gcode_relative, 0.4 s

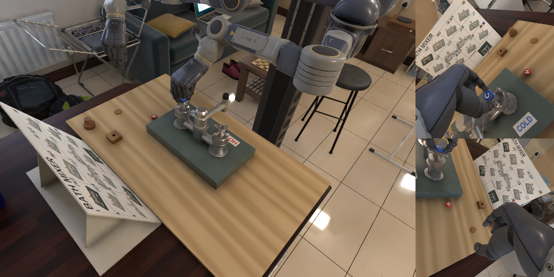R 504 -360 188, 0 1 -100, 71 71 1, 24, tips 15 20 125, 15 74 126, 7 43 74, -10 40 66, -22 39 59. L 469 -84 172, 2 1 -100, -97 26 -2, 12, tips 15 -28 125, 15 -65 126, 7 -45 62, -10 -42 56, -22 -42 51. Base. Camera 938 414 713, -53 -43 -73, -68 72 7

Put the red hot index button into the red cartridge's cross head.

T1 G91 G1 X0.0 Y0.0 Z0.0 A0.0 B0.0 C0.0 S24.0
T2 G91 G1 X0.0 Y0.0 Z0.0 A0.0 B0.0 C0.0 S21.3
T2 M100 (thumb) -0.1 5.6 0.1
T2 M100 (index) -0.1 -7.0 0.1
T2 M100 (middle) 0.1 1.0 7.0
T2 M100 (ring) 0.6 2.0 4.2
T2 M100 (little) -0.4 1.0 3.2
